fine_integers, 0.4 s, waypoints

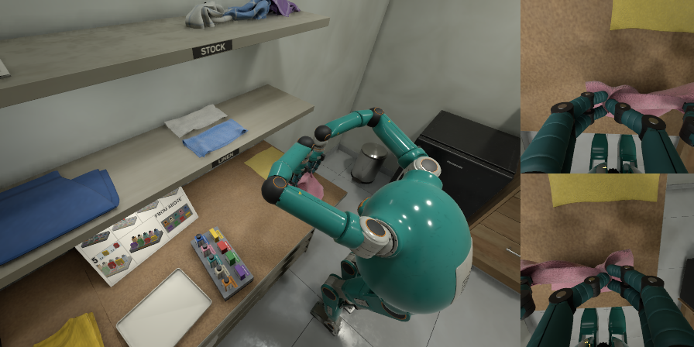R 481 -38 134, 4 0 -100, 3 -100 0, 0, tips 0 -5 143, 12 7 145, -12 7 145. L 477 86 134, 3 0 -100, 3 -100 0, 0, tips 0 6 143, 12 -7 145, -12 -6 145. Base. Camera 48 768 949, 50 -51 -70, -68 -73 5
48121,-3805,13449,-31386,-499,-603,0,0,-548,14267,1152,718,14507,-1152,656,14481,47698,8597,13443,-31401,-547,-547,0,0,598,14285,1152,-703,14526,-1151,-641,14489,0,0,0

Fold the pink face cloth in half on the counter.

51418,-3732,11089,-31375,-496,-1070,0,0,843,13527,1152,-573,13902,-1152,-515,13950,51060,8719,11233,-31392,-529,-1050,0,0,-810,13541,1152,551,13974,-1151,518,13957,-5,7,0
